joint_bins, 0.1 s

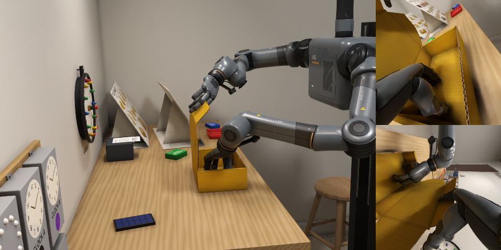R joints 66 59 -71 120 33 -38 -5, 610 -3 1042, 78 -2 -63, 5 100 2, 96, tips 16 -13 122, 29 106 124, 6 108 124, -13 40 67. L joints 24 45 -33 105 65 -63 -25, 551 142 819, 1 1 -100, -45 89 0, 53, tips 16 -13 123, 27 -82 124, 6 -83 124, -13 -41 65. Torso joints 644. Base. Camera 812 1452 1331, -12 -97 -23, -99 13 -5

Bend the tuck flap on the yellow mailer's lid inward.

117 124 130 128 100 128 132 255 128 128 128 128 128 128 128 128 128 128 128 128 128 128 128 128 128 128 128 146 128 128 128 128 128 128 128 128 128 128 128 128 128 128 128 128
